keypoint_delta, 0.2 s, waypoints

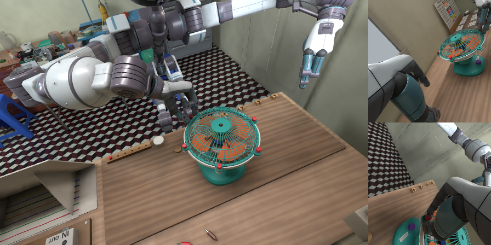R -38 446 443, 30 94 -19, 68 -7 73, 9, tips 20 37 153, 23 78 155, 9 55 79. L 343 393 513, -7 99 -15, 41 17 90, 38, tips 22 -18 153, 22 -98 155, 9 -54 92. Base. Camera 1454, -10 73 67, 99 13 0

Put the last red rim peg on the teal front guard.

R500489500497501497503500503t500500500i500499500m500499501 L500500500502501504498499496t500500500i501500500m500500500 B500500500
